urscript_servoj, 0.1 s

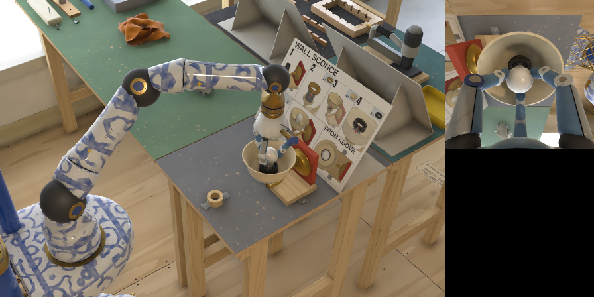R joints -14 48 -61 64 41 89 173, 592 -148 178, 0 0 -100, -86 51 0, 38, tips 0 -27 147, 24 13 146, -22 15 146. Torso joints 441. Base. Camera -164 -1002 1266, 42 60 -69, 82 -58 0
servoj([-0.2452, 0.8426, -1.0713, 1.1159, 0.7155, 1.5450, 3.0180])
rq_move(186)
set_thumb([0.000, -0.027, 0.147])
set_index([0.024, 0.013, 0.146])
set_middle([-0.022, 0.015, 0.146])
set_torso([0.441])
set_base([0.000, 0.000, 0.0000])

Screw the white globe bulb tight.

servoj([-0.2441, 0.8414, -1.0706, 1.1096, 0.7154, 1.5490, 3.0163])
rq_move(209)
set_thumb([0.000, -0.027, 0.146])
set_index([0.024, 0.012, 0.146])
set_middle([-0.022, 0.014, 0.146])
set_base([0.000, 0.000, 0.0001])
